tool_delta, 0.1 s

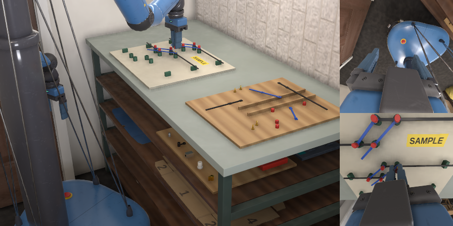R 5 663 1894, 0 100 0, 59 0 -81, 10. L -504 880 1722, 0 100 0, 79 0 -62, 94. Base. Camera 1508, -2 46 89, 100 4 0

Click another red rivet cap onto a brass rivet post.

R500500504500500500490 L500500500 B500500500
